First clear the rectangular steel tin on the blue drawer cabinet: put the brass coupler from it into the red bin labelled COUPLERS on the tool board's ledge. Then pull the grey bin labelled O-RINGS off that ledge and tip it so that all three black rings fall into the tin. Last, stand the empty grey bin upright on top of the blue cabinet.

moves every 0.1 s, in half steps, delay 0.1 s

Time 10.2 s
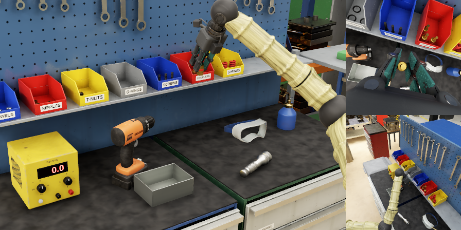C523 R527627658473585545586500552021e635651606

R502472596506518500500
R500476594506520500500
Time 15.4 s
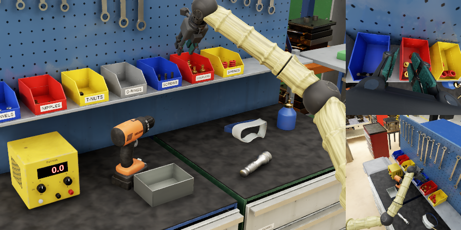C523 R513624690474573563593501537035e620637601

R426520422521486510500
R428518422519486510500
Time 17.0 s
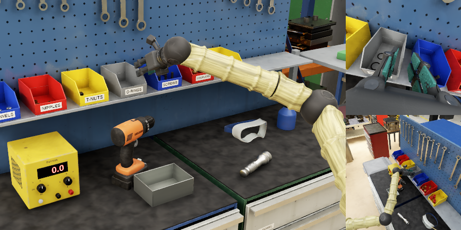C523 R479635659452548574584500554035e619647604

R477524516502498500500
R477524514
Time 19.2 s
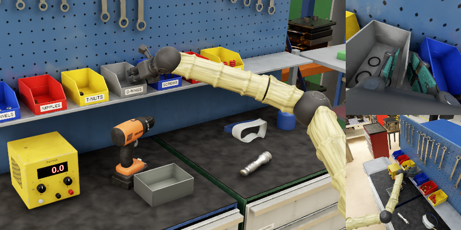C523 R472646670451547573583500555023e614648604

hold
hold
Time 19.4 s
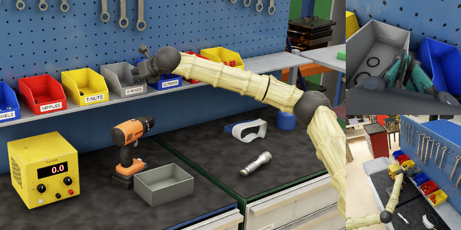C523 R472646670451548573583500555003e614648604

hold
hold
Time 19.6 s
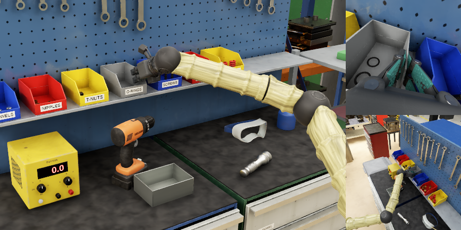C523 R472646670452548573583500555003e614647604

hold
hold
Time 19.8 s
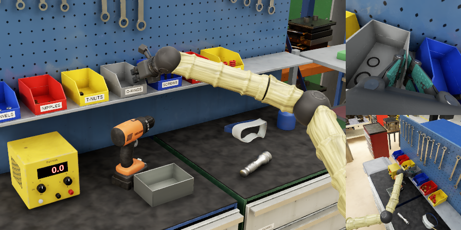C523 R472645670452548573583500555003e614647604

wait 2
R500496496
R499496492
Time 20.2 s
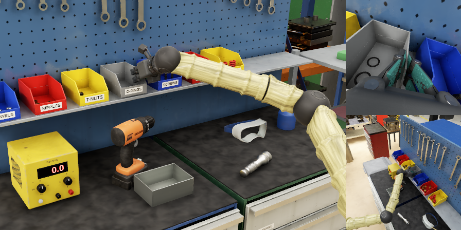C523 R472645670452547573583500555003e614647604

R499496492
hold
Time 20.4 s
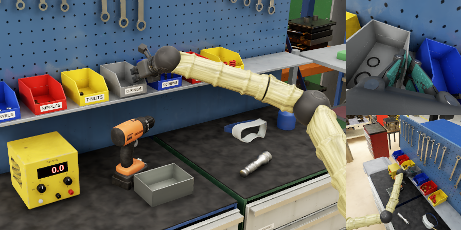C523 R471645669452547573583500555003e613647604

hold
hold
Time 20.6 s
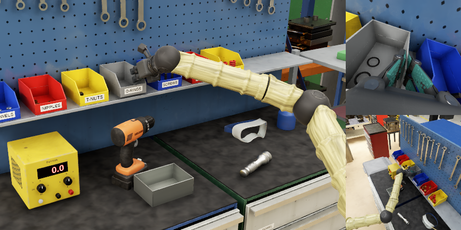C523 R471645669452547574583500555003e613647604

R511490485
R523480468
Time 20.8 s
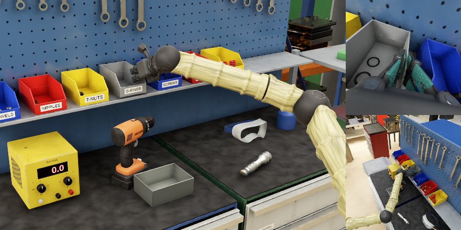C523 R471644669452547574583500555003e613647604

R536478447
R546482430
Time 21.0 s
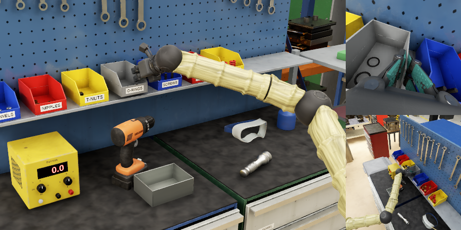C523 R473642665451547574583500555003e616647604

R551484422
R551484420
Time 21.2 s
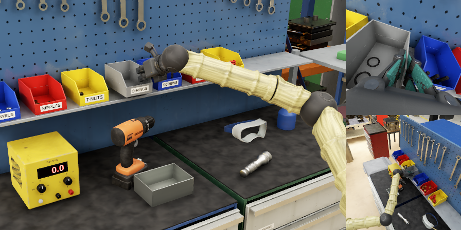C523 R478641658451547574583500555003e621649605

R551486418
R551486416
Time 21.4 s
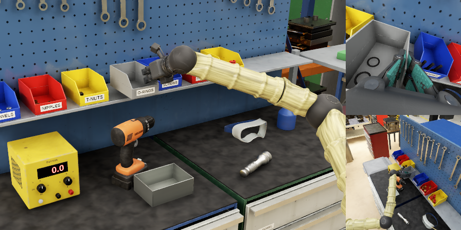C523 R484639649451547574583500556003e625651606

R549484414494502501500
R545484413488504503500
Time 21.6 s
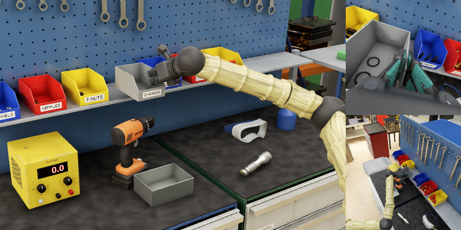C523 R490637640451547574583500556003e629654606

R535486413477506506500
R525488416469508509500
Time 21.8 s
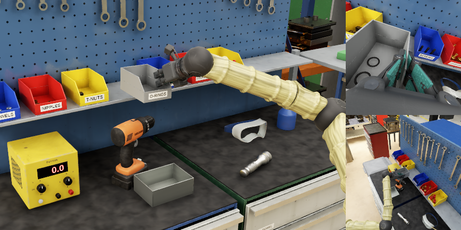C523 R495635631451549572584503555003e631654607

R521490421465508509500
R518494427463508509500e494490498
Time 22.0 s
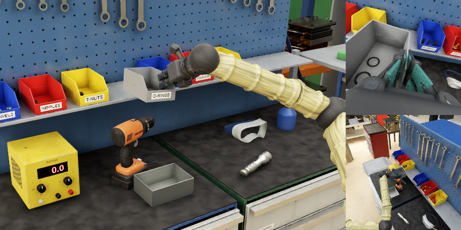C523 R498634621451555568585512551003e632653606

R518498433463508511500e494492498
R513504437463508511500e498498500
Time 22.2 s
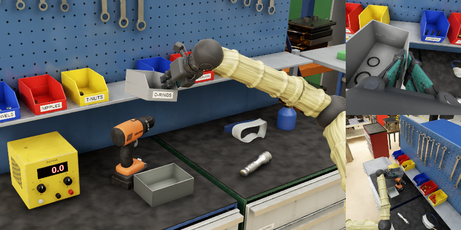C523 R500633613451561562586522547003e631652606

R513506435463508511500
R513512437465508509500
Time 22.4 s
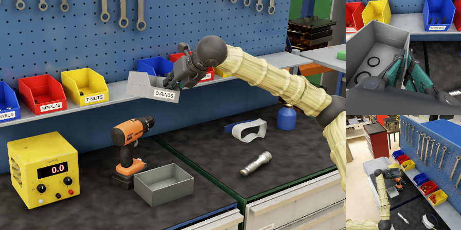C523 R501634607450567555586532540003e631652606

R511518441465508509500
R510526447465508511500
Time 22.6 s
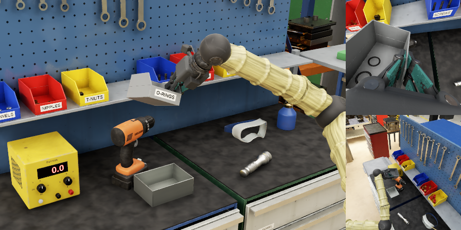C523 R503635600449572547586540533003e632652606

R510536453463508511500
R510542457463508511500
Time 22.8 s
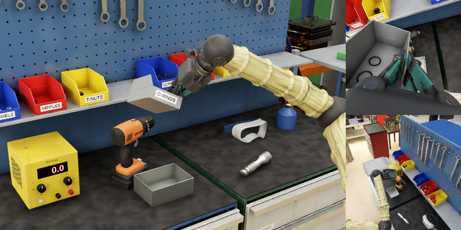C523 R504638594447575540585547525003e633654607

R509550461463508511500
R507560464465508511500
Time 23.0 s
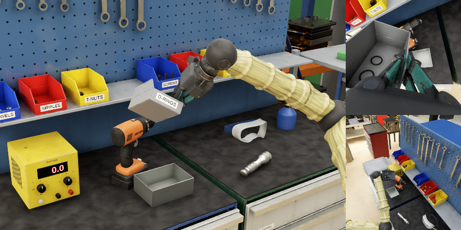C523 R505641591446577533584552518003e635657607

R506566470465508511500
R504566476467508509500
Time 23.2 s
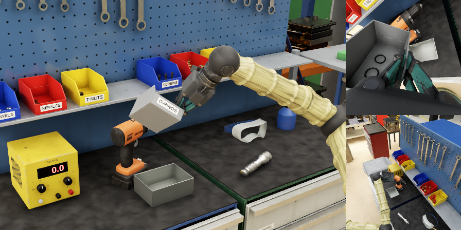C523 R506647587443579525582557508003e637662608

R503552482475506508500
R503534488484504505500
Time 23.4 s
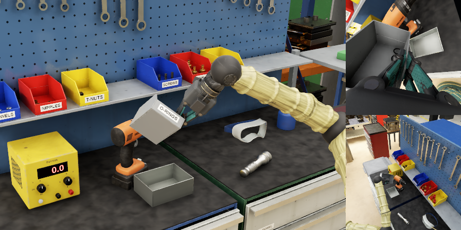C523 R506656584440579515579561496003e640668609

R503516492
R500506494496500502500
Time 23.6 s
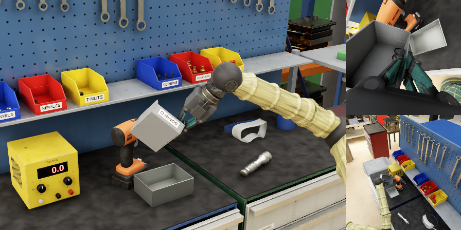C523 R507660582439578511578562491003e642672609

hold
R500498498500500500500
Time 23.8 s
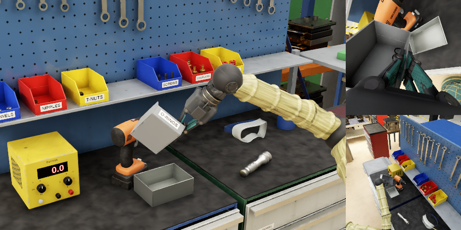C523 R507661582439578510578562490003e643673609

R500500500500500500500
R500516498494502501500
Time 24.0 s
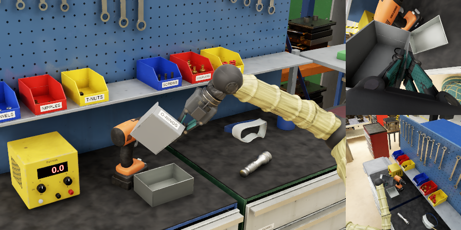C523 R507661582439578510578562489003e643673609

R500536494486504505500
R502560496477506508500
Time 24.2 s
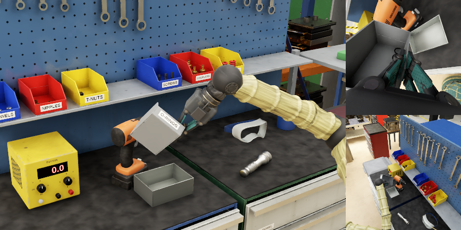C523 R507663582438578509577562488003e644674609

R502576496471506512500
R502580498465508513500
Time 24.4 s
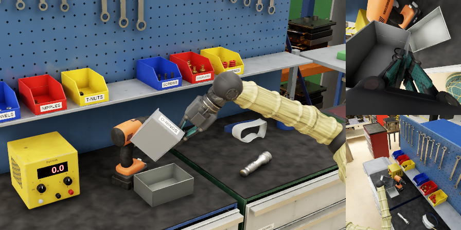C523 R507669582437577504575563481003e646679609

R502574500463508511500
R502552502465508511500
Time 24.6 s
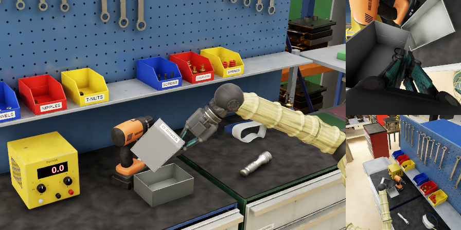C523 R507678582433574496572563470003e651687608

R502532504465508511500
R504514504465508513500
